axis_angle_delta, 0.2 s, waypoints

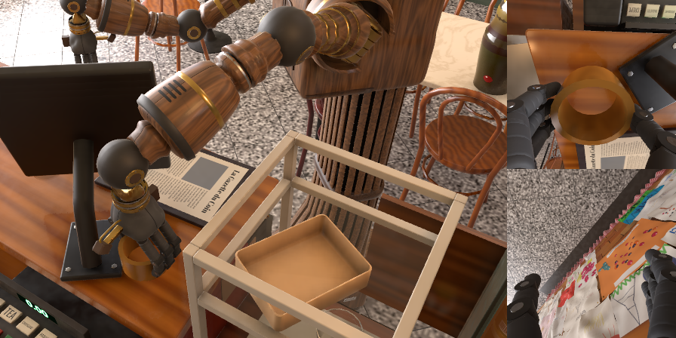R 699 -237 -20, 0 0 -100, 0 100 0, 126, tips 0 -75 145, 23 74 147, 0 74 147, -23 74 147. L 591 597 105, -2 -9 -100, 67 -74 5, 85, tips 0 53 145, 23 -45 147, 0 -50 147, -23 -44 147. Camera 548 1222 871, -18 -71 -68, -97 24 1

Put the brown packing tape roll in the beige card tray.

right position: 0.0 0.0 0.0; rotation: 0.37 -0.93 0.03 0.1
left position: -1.4 0.7 9.7; rotation: 0.04 0.18 0.98 3.0; gripper: 7.1; thumb: 0.0 -3.4 -0.4; index: 0.0 2.2 -0.2; middle: 0.0 2.4 -0.2; ring: 0.0 2.0 -0.2
